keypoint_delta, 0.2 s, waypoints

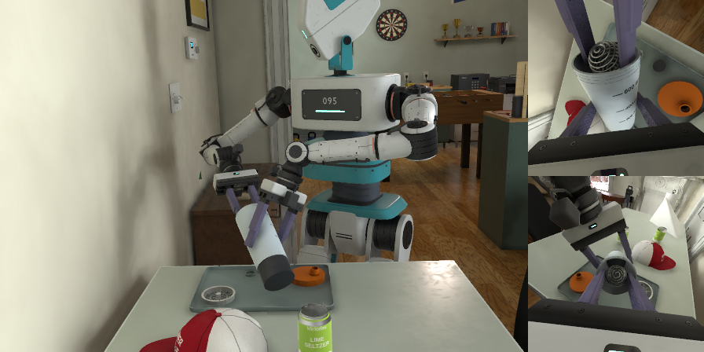R -56 420 1296, 31 51 -81, -93 0 -36, 49. L -27 475 1212, -41 88 -23, 69 46 55, 85. Base. Camera 603, -1 23 97, 100 5 0

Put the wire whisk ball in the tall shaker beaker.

R503506490494500498505500502 L500499500490494493509507508
